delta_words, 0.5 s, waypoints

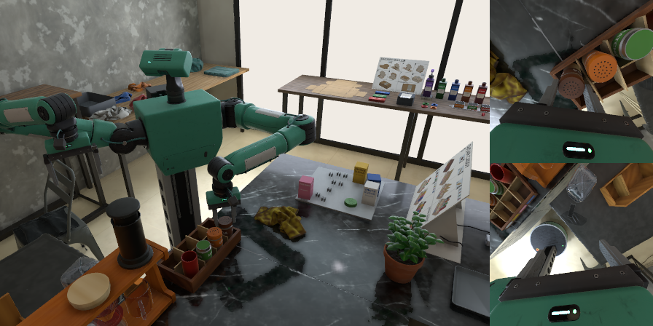R -511 508 859, 0 100 0, -87 0 -49, 110. L -92 757 940, 0 100 1, -97 0 -25, 51. Base. Camera 863, -1 49 87, 100 3 0

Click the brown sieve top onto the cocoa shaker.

R left 1 L down 18 tipaway 0 close 10 B500500500
